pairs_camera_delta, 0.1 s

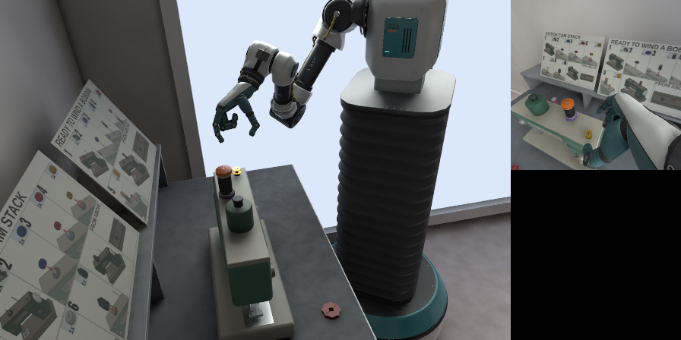R -46 -87 1027, 19 98 -3, -97 19 -15, 42, tips 15 9 118, 14 89 122, 6 44 74, -10 40 66, -21 39 60. Base. Camera 813, -8 -84 -53

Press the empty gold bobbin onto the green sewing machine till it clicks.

position x=+7 y=-23 z=-14 rotation rx=+0.5 ry=+1.5 rz=+0.5 grip=+6 thumb thumb_x=-1 thumb_y=-5 thumb_z=+5 index index_x=+0 index_y=+1 index_z=+1 middle middle_x=+0 middle_y=+0 middle_z=+0 ring ring_x=+0 ring_y=+0 ring_z=+0 little little_x=+0 little_y=+0 little_z=+0 | base forward=+0 left=+0 turn_left=+0.0
